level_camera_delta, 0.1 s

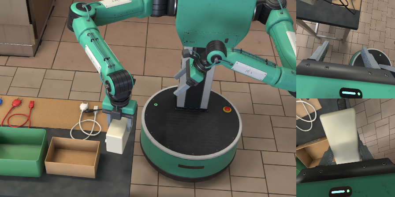R -43 1164 1060, 0 100 0, 97 0 -23, 60. L 172 1141 1266, -59 80 3, 4 0 100, 84. Camera 1336, 4 69 72, 100 -5 0

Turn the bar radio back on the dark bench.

R494552490500499500490 L500500500500500500500
